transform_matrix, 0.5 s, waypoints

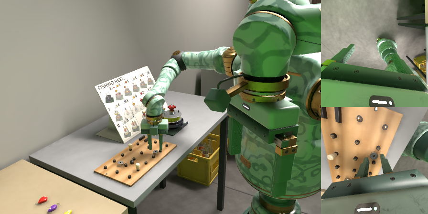R 372 -331 48, 0 0 -100, -93 37 0, 33. L 390 372 401, 0 0 -100, 0 -100 0, 110. Base. Camera 639 707 670, -25 -89 -38, -96 29 -4
right matrix: -0.366 -0.931 0.000 0.372 -0.931 0.366 -0.001 -0.331 0.001 -0.001 -1.000 0.048; gripper: 0.033
left matrix: 1.000 0.001 0.000 0.390 0.001 -1.000 0.001 0.372 0.000 -0.001 -1.000 0.401; gripper: 0.110
base: 0.000 0.000 0.000

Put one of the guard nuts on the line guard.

right matrix: -0.357 -0.934 -0.003 0.373 -0.934 0.357 0.007 -0.333 -0.006 0.006 -1.000 0.026
left matrix: 1.000 0.001 0.000 0.390 0.001 -1.000 0.000 0.372 0.000 0.000 -1.000 0.401
